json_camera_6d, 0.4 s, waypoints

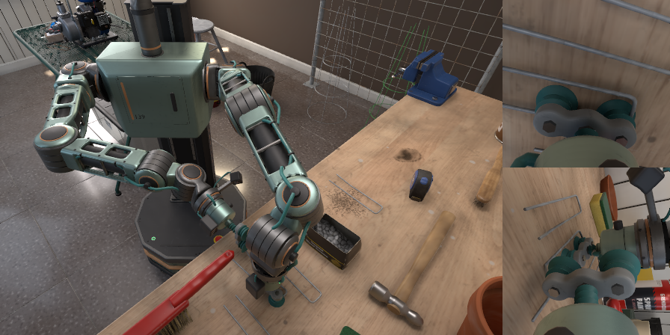R -9 156 648, 70 64 -31, 17 -57 -80, 40. L 34 257 633, 0 73 69, 66 52 -54, 40. Camera 614, 0 -72 -69
{"right": {"position": [-0.009, 0.156, 0.648], "rotation": [0.691, -0.510, 0.513, 0.170, -0.574, -0.801], "gripper": 0.040}, "left": {"position": [0.034, 0.257, 0.633], "rotation": [0.750, -0.455, 0.481, 0.662, 0.516, -0.544], "gripper": 0.040}}

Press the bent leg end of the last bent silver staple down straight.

{"right": {"position": [-0.010, 0.169, 0.667], "rotation": [0.537, -0.585, 0.608, 0.181, -0.623, -0.761], "gripper": 0.040}, "left": {"position": [0.035, 0.270, 0.641], "rotation": [0.750, -0.458, 0.477, 0.661, 0.519, -0.542], "gripper": 0.040}}
